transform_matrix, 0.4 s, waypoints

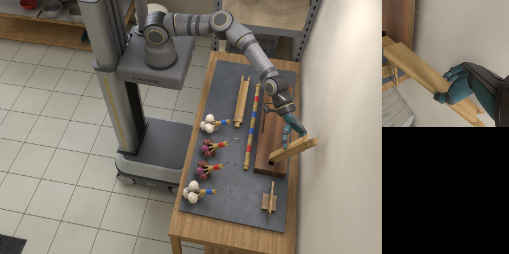R 626 -380 224, -7 -93 -36, 96 3 -27, 31, tips 13 17 104, 19 60 105, 4 60 105. Base. Camera 433 -1045 1219, -13 56 -82, 98 22 0
matrix: -0.260 0.963 -0.067 0.626 0.364 0.033 -0.931 -0.380 -0.895 -0.266 -0.359 0.224; gripper: 0.031; thumb: 0.013 0.017 0.104; index: 0.019 0.060 0.105; middle: 0.004 0.060 0.105
base: 0.000 0.000 0.000

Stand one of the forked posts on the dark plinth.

matrix: -0.249 0.965 -0.081 0.625 0.385 0.022 -0.923 -0.381 -0.889 -0.261 -0.377 0.211; gripper: 0.016; thumb: 0.015 0.038 0.099; index: 0.018 0.046 0.102; middle: 0.004 0.054 0.103
